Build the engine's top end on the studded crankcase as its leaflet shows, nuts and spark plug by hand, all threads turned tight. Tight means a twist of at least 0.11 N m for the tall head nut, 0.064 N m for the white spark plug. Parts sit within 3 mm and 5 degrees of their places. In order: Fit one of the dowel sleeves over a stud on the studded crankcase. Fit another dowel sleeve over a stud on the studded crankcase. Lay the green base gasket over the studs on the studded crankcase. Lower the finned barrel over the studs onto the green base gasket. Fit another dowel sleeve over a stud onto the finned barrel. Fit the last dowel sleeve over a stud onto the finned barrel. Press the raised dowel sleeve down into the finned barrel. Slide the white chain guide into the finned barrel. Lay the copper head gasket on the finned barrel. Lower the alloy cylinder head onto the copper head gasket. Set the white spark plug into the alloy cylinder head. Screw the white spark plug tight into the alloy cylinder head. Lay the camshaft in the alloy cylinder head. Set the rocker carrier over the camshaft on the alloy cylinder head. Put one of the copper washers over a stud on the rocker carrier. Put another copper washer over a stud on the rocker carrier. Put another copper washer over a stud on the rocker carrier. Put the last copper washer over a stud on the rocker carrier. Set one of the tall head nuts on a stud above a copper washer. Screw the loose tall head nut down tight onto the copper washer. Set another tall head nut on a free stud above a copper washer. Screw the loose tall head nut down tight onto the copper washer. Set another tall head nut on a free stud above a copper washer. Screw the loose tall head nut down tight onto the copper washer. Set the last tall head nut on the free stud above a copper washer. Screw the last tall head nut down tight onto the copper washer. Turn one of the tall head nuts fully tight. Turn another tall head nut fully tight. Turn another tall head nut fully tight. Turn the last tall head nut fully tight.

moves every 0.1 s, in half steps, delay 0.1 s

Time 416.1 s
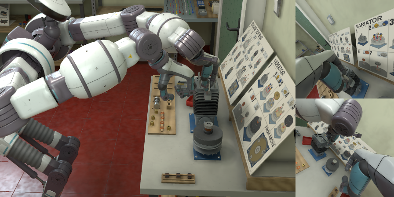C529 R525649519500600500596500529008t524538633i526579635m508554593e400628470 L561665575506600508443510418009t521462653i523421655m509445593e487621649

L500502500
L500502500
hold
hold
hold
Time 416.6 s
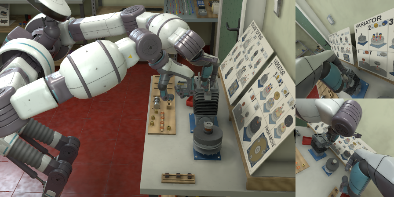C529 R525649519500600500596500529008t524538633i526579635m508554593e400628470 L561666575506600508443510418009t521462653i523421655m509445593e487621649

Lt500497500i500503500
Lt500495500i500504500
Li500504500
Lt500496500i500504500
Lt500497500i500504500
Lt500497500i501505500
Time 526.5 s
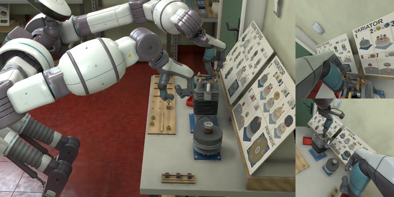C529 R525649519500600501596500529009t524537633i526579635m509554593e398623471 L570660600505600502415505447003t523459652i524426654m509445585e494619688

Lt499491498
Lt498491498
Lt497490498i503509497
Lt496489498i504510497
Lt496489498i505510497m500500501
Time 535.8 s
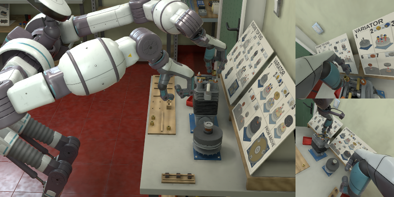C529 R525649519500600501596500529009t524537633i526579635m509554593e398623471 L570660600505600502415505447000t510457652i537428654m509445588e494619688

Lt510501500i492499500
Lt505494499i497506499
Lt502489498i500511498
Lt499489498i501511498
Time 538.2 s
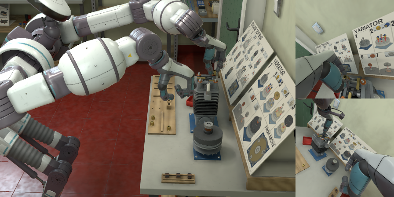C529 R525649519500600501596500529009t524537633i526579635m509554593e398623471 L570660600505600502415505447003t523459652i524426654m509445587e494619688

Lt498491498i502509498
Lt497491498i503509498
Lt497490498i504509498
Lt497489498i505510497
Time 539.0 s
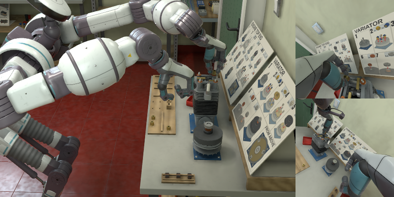C529 R525649519500600501596500529009t524537633i526579635m509554593e398623471 L570660600505600502415505447000t514456653i532431654m509445588e494619688

Lt497497499i503501500
Lt495500499i504498500
Lt496501500i504497500
Lt501505500i500495500
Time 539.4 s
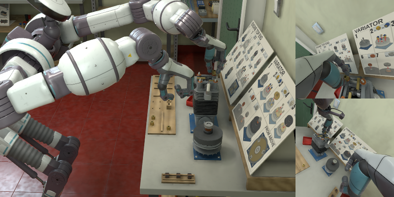C529 R525649519500600501596500529009t524537633i526579635m509554593e398623471 L570660600505600502415505447000t509453652i536433654m509445588e494619688

Lt508508500i493492500
Lt513508500i487492500
Lt513506500i488495500
Lt508499500i493501500
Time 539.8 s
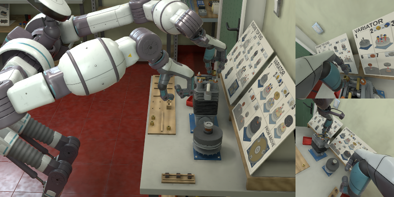C529 R525649519500600501596500529009t524537633i526579635m509554593e398623471 L570660600505600502415505447005t515460653i531424654m509445588e494619688

Lt504493499i498507499
Lt502489498i501511498
Lt499490498i501510498
Li502509498
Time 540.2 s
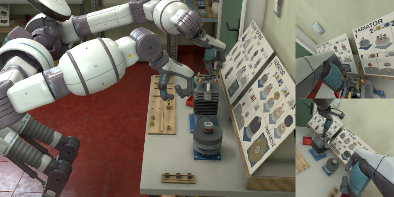C529 R525649519500600501596500529009t524537633i526579635m509554593e398623471 L570660600505600502415505447002t523459653i524427654m509445588e494619688

Lt498491498
Lt497490497i503509497
Lt497489497i505509497
Lt496488498i505510498
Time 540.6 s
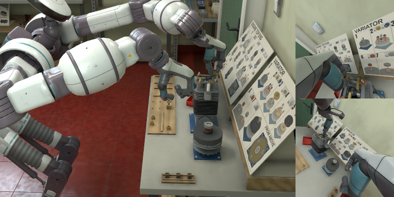C529 R525649519500600501596500529009t524537633i526579635m509554593e398623471 L570660600505600502415505447001t520458653i526428654m509445588e494619688

Lt497487498i504510497
Lt498487498i502511497
Li501510497
Lt497496500i503503500
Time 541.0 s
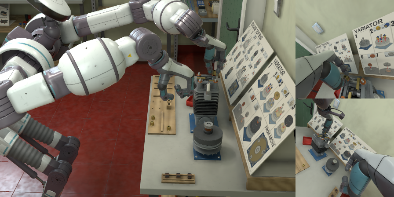C529 R525649519500600501596500529009t524537633i526579635m509554593e398623471 L570660600505600502415505447000t513455653i532431654m509445588e494619688

Lt496499500i504500500
Lt496500500i505498500
Lt499503500i502496500
Lt505507500i496493500
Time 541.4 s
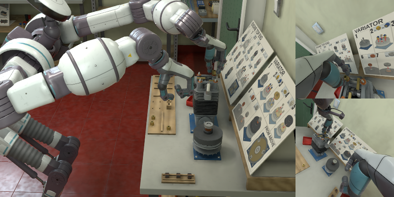C529 R525649519500600501596500529009t524537633i526579635m509554593e398623471 L570660600505600502415505447000t508453653i537432654m509445588e494619688

Lt511508500i489492500
Lt514507500i487494500
Lt510502499i491499500
Lt506496499i497505499
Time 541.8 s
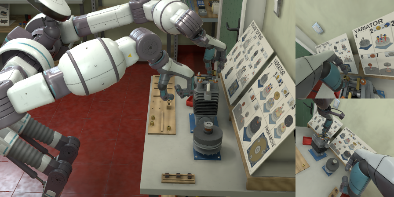C529 R525649519500600501596500529009t524537633i526579635m509554593e398623471 L570660600505600502415505447007t518461653i528424654m509445588e494619688

Lt502490498i500510498
Lt501489498i501510498
Lt499490498i501509498
Lt498491498i502509498
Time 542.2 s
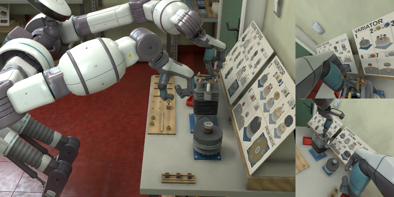C529 R525649519500600501596500529009t524537633i526579635m509554593e398623471 L570660600505600502415505447002t523459652i524427654m509445588e494619688

Lt497490497i503509497
Lt497490497i504509497
Lt497489498i505510497
Lt497488498i504510497
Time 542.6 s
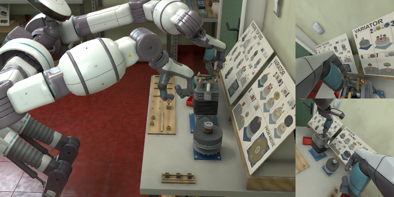C529 R525649519500600501596500529009t524537633i526579635m509554593e398623471 L570660600505600502415505447001t519458652i527428654m509445588e494619688

Lt498487498i504511497
Lt499487498
Li501510498
Lt496498499i503500500
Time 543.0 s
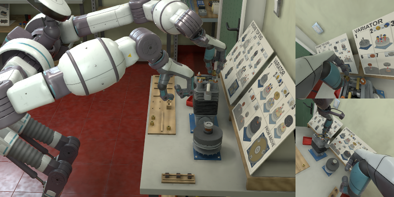C529 R525649519500600501596500529009t524537633i526579635m509554593e398623471 L570660600505600502415505447000t513454653i534432654m509445588e494619688

Lt495500499i505498500
Lt496502500i503496500
Lt502505500i498494500
Lt509508500i491492500
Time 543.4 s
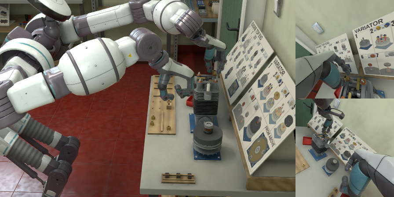C529 R525649519499600501596500529009t524537633i526579635m509554593e398623471 L570660600505600502415505447000t507454652i538431654m509445588e494619688

L500500500t514508500i487493500
Lt512504500i489497500
Lt507498500i494502500
Lt503492499i499508499
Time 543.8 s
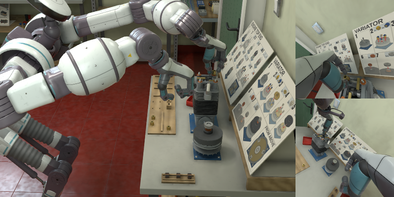C529 R525649519500600501596500529009t524537633i526579635m509554593e398623471 L570660600505600502415505447007t520462652i526423654m509445588e494619688

Lt502489498i501511498
Lt500490498i502509498
Lt499491498i502509498
Lt498490498
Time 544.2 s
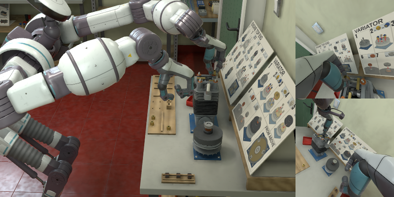C529 R525649519500600501596500529009t524537633i526579635m509554593e398623471 L570660600505600502415505447002t522459653i524428654m509445588e494619688

Lt497490497i503509497
Lt497489497i505509497
Lt497488497i505510497
Lt498487498i504510497
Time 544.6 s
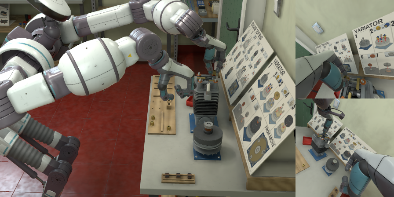C529 R525649519500600501596500529009t524537633i526579635m509554593e398623471 L570660600505600502415505447000t518458653i528429654m509445588e494619688

Lt498487498i502510497
Lt500487498i501510497
Lt497496499i503502500
Lt496499500i505499500
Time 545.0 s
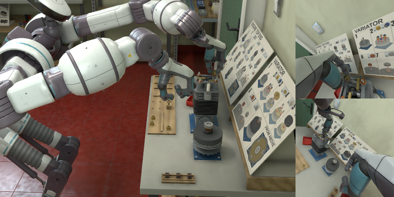C529 R525649519500600501596500529009t524537633i526579635m509554593e398623471 L570660600505600502415505447000t511454653i534433654m509445588e494619688

Lt496501500i504497500
Lt500504500i501495500
Lt506507500i494492500
Lt512508500i488492500
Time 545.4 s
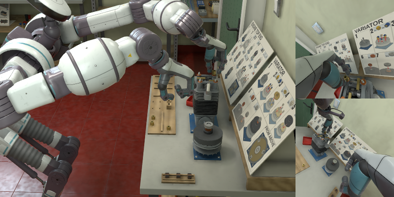C529 R525649519500600501596500529009t524537633i526579635m509554593e398623471 L570660600505600502415505447000t507454653i538430654m509445588e494619688

Lt513506500i487494500
Lt510501499i492500500
Lt505494499i497506500
Lt502490498i501511498
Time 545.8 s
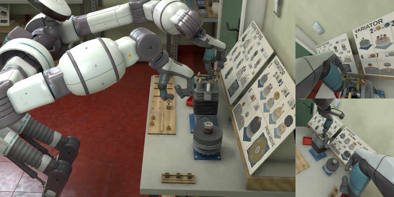C529 R525649519500600501596500529009t524537633i526579635m509554593e398623471 L570660600505600502415505447008t522462652i524423654m509445588e494619688

Lt499489498i501511498
hold
Lt498491498i502509498
Lt497490498i503509497
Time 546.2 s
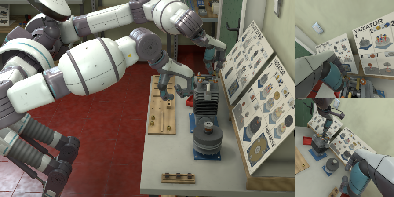C529 R525649519500600501596500529009t524537633i526579635m509554593e398623471 L570660600505600502415505447002t522459652i524428654m509445588e494619688

Lt497489498i505509497
Lt497488498i505510497
Lt497487498i504510498
Lt498487498i503511498
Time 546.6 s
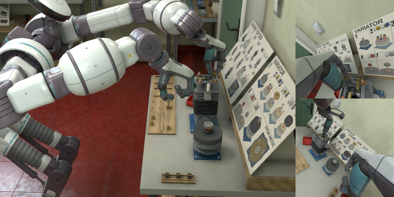C529 R525649519500600501596500529009t524537633i526579635m509554593e398623471 L570660600505600502415505447000t517457653i529429654m509445588e494619688

hold
Lt497496499i503503499
Lt496498499i504500499
Lt495500499i505498499
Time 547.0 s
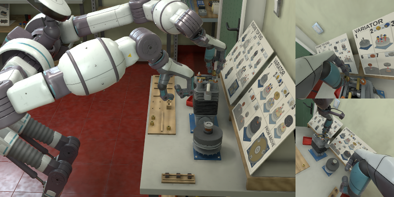C529 R525649519500600501596500529009t524537633i526579635m509554593e398623471 L570660600505600502415505447000t511454653i534433655m509445588e494619688

L500502500t498502500i503496500
Lt504506500i497493500
Lt510508500i490492500
Lt514507500i487494500
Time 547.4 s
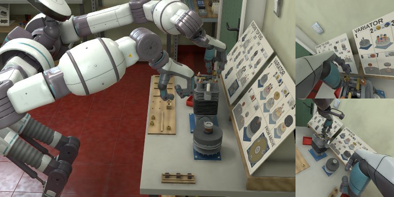C529 R525649519500600501596500529009t524537633i526579635m509554593e398623471 L570660600505600502415505447000t510457652i536428654m509445588e494619688

Lt511503500i490498500
Lt506497499i495503499
Lt503491499i500509499
Lt501489498i501511498
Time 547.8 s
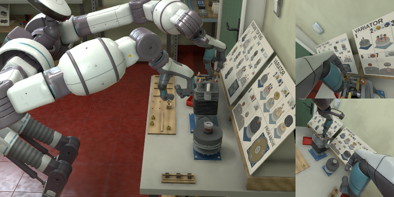C529 R525649519500600501596500529009t524537633i526579635m509554593e398623471 L570660600505600502415505447005t522460652i524425653m509445588e494619688

Lt499490498
Li501509498
Lt498490498i503509498
Lt497489498i504509498
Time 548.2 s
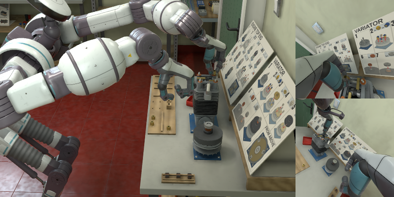C529 R525649519500600501596500529009t524537633i526579635m509554593e398623471 L570660600505600502415505447002t521459653i524428654m509445588e494619688

Lt497488498i505510497
Lt497488497i505510497
Lt498487498i504511497
Lt499487498
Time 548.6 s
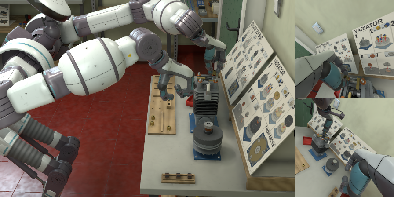C529 R525649519500600501596500529009t524537633i526579635m509554593e398623471 L570660600505600502415505447000t516457653i531430654m509445588e494619688

Li500510497
Lt497497499i503501500
Lt495500499i505498500
Lt496501500i504497500
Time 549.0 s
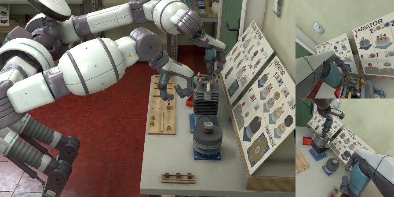C529 R525649519500600501596500529009t524537633i526579635m509554593e398623471 L570660600505600502415505447000t511453653i535433654m509445588e494619688

Lt500505500i499494500
Lt508508500i493493500
Lt513508500i487493500
Lt513506500i488495500
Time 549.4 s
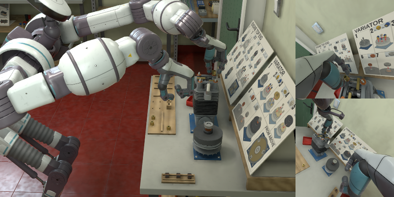C529 R525649519499600501596500529009t524537633i526579635m509554593e398623471 L570660600505600502415505447000t510457653i535427654m509445588e494619688

Lt509499499i493501499
Lt504493499i498507499
Lt502489498i501511498
Lt499490498i502510498
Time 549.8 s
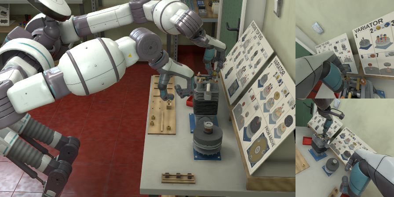C529 R525649519500600501596500529009t524537633i526579635m509554593e398623471 L570660600505600502415505447004t523460652i524426654m509445588e494619688

hold
Lt497491498
Lt497490498i503509498
Lt496489498i504509498
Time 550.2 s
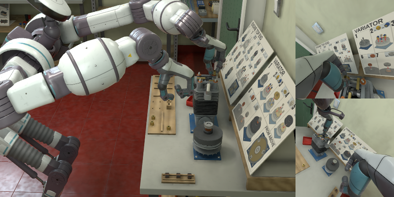C529 R525649519500600501596500529009t524537633i526579635m509554593e398623471 L570660600505600502415505447002t521459653i525428654m509445588e494619688

Lt497488498i505510498
Lt497487498i504510497
Lt498487498i503511497
Lt500487498
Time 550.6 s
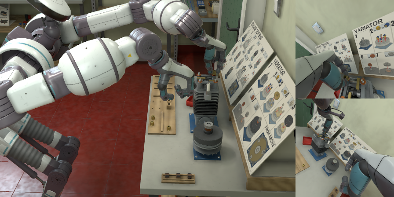C529 R525649519500600501596500529009t524537633i526579635m509554593e398623471 L570660600505600502415505447000t515456653i531430655m509445588e494619688

Lt497496499i503502500
Lt496499499i504499500
Lt496501500i505498500
Lt499503500i502496500
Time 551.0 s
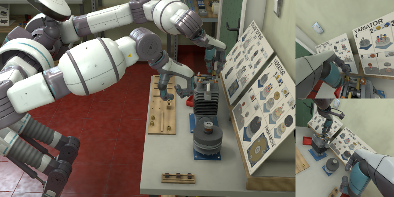C529 R525649519500600501596500529009t524537633i526579635m509554593e398623471 L570660600505600502415505447000t508453652i537432654m509445588e494619688

Lt505507500i496493500
Lt511508500i489492500
Lt514507500i487494500
Lt510502500i490499500
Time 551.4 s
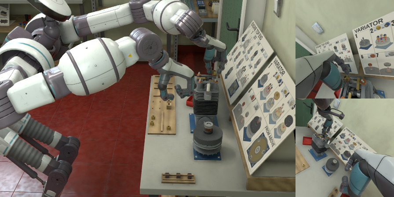C529 R525649519500600501596500529009t524537633i526579635m509554593e398623471 L570660600505600502415505447003t513459653i533425654m509445588e494619688

Lt506496499i496505499
Lt502490498i500510498
Lt501489498i501511498
Lt499490498
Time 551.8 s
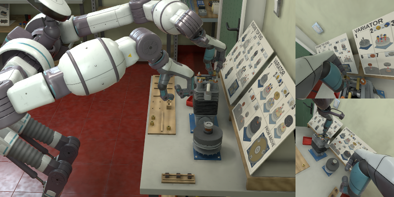C529 R525649519500600501596500529009t524537633i526579635m509554593e398623471 L570660600505600502415505447003t523459652i524427654m509445588e494619688

Lt498491498i502509498
Lt497490497i503509497
Lt497489497i505509497
Lt497488498i505510497
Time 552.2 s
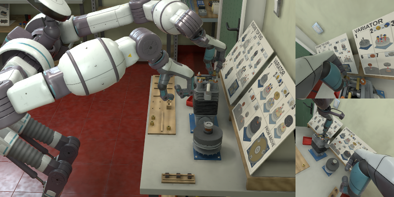C529 R525649519500600501596500529009t524537633i526579635m509554593e398623471 L570660600505600502415505447002t521458653i525428654m509445588e494619688

Lt497488498i504510497
Lt498487498i503510497
Lt499487498i502510498
Li501510498
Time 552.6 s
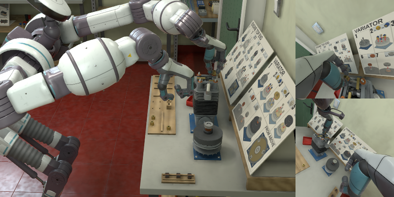C529 R525649519500600501596500529009t524537633i526579635m509554593e398623471 L570660600505600502415505447000t513455653i533431654m509445588e494619688

Lt496498499i503501500
Lt495500499i505498499
L502502500t496502500i503496500
Lt502505500i498493500
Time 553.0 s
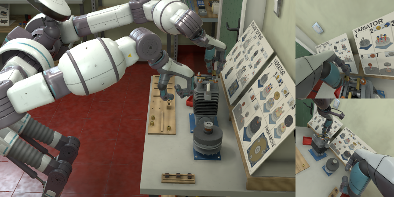C529 R525649519500600501596500529009t524537633i526579635m509554593e398623471 L570660600505600502415505447000t508453652i537433654m509445588e494619688

Lt509508500i491492500
Lt514508500i487493500
Lt512504500i489497500
Lt508498499i495502499
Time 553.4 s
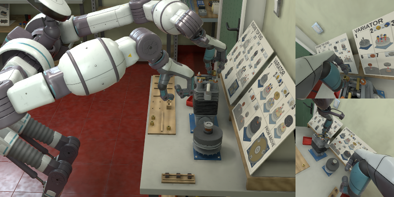C529 R525649519500600501596500529009t524537633i526579635m509554593e398623471 L570660600505600502415505447007t518462653i527423654m509445588e494619688

Lt503492499i499508499
Lt502489498i501511498
Lt499490498i501509498
Li502509498
